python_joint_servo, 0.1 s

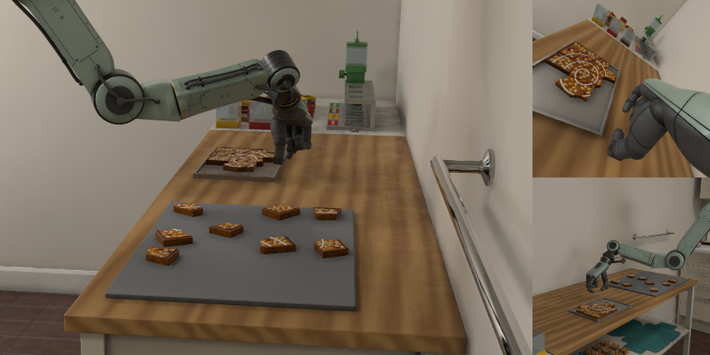R joints -7 25 78 30 -82 -54, 662 190 42, 0 1 -100, 45 89 1, 25, tips 23 25 129, 23 87 131, 8 52 89, -13 49 80. Torso joints 685. Base. Camera 331 -1643 513, 15 95 -26, 99 -15 1
arm.servo_j([-0.128, 0.437, 1.370, 0.532, -1.423, -0.948])
arm.gripper.move(0.025)
arm.move_thumb(0.023, 0.025, 0.129)
arm.move_index(0.023, 0.087, 0.131)
arm.move_middle(0.008, 0.052, 0.089)
arm.move_ring(-0.013, 0.049, 0.080)
torso.move(0.685)
base.move(0.000, 0.000, 0.000)

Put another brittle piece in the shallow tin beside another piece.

arm.servo_j([-0.012, 0.458, 1.339, 0.581, -1.509, -1.101])
arm.move_index(0.023, 0.086, 0.131)
